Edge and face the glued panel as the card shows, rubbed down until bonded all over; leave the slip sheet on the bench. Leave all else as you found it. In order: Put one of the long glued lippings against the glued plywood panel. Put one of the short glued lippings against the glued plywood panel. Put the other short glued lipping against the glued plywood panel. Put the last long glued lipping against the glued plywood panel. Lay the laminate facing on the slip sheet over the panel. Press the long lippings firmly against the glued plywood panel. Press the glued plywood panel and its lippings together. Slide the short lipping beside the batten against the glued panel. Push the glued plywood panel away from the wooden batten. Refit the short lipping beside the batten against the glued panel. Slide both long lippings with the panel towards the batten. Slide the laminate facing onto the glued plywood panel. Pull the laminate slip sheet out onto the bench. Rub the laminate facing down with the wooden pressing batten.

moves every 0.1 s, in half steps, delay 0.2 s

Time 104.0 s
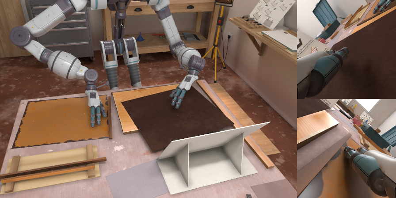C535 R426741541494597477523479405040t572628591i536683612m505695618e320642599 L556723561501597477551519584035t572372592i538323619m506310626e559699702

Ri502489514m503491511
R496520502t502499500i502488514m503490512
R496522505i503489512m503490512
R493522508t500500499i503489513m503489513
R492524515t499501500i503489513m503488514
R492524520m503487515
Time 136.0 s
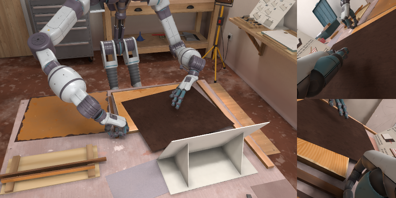C535 R466727489504600501599496513000t524548632i527567637m509555583e364635556 L556724561501597477551519584035t572372592i538323619m506310626e559699702

hold
Rm500500501
hold
Rt500499500i501498498m500500501
Rt500494501i500505499m500500503
Rt500488501i499513499m499500507
Rt500487502i498515500m499500507
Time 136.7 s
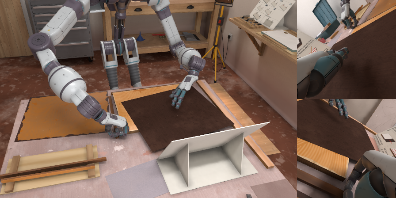C535 R466727489504600501599496513000t524545633i528568635m509554587e364635556 L556724561501597477551519584035t572372592i538323619m506310626e559699702

Rt500488502i498511500
Rt500492501m500500502
Rt500495500
Rt500500499
R495496498t500502499
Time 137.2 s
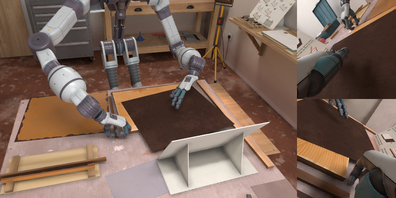C535 R466727489504600501599496513016t524531634i526582635m508554593e364635556 L556724561501597477551519584035t572372592i538323619m506310626e559699702

R487492498
R485488497t500502500
R490482498t500501500
R497478499 L500492500
R498474501 L501478502
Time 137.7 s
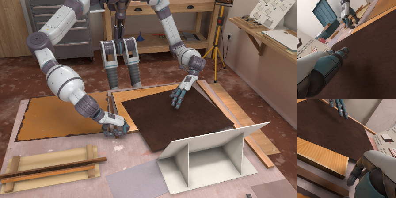C535 R464724489504600501599496514014t524534633i526582635m508554593e362634556 L556723561501597477551519584035t572372592i538323619m506310626e559699702

R489470506502500495500 L496460497
R473462512504500486500 L487446489502504499500
R450454517508502477500 L466444475503510496500
R434446524511502469500e424490545 L444458459503514496500e501498434
R422446532511502465500e417488553 L424476447504518495500e491500419
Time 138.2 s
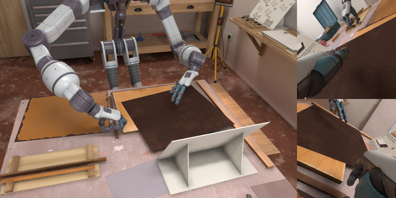C535 R459714491513599504598487513014t524534633i526582635m508554593e353632560 L553712558502597478554518582035t572372592i538323619m506310626e562697697

R418446537512500464500 L415484439506522494500e488496409
R422452544513500468500 L413486435505524493500e486492406
R430464556515500476500 L412488433503524494500e481490406
R436478568515498485500 L413488435504524495500e479488405
R438484576516496492500 L413488435504524495500e474482405
